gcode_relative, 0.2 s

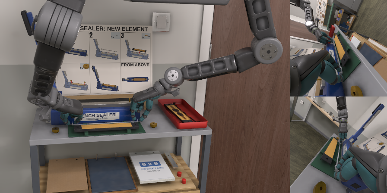R 188 52 31, 11 17 -98, 9 98 18, 5, tips 15 33 124, 15 61 126, 6 43 74, -10 40 66. L 183 312 29, 61 2 -79, -9 99 -5, 5, tips 15 -33 124, 15 -61 126, 7 -44 74, -10 -41 66. Base. Camera -1015 331 504, 93 -23 -29, -23 -97 4

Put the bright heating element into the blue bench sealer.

T1 G91 G1 X0.0 Y0.0 Z0.0 A0.0 B0.0 C0.0 S3.4
T1 M100 (thumb) -0.1 1.5 -0.1
T1 M100 (index) 0.7 -2.9 0.0
T2 G91 G1 X0.1 Y-0.3 Z-0.3 A0.0 B0.0 C0.0 S2.9
T2 M100 (thumb) 0.5 -3.7 -0.1
T2 M100 (index) 0.6 3.1 0.0
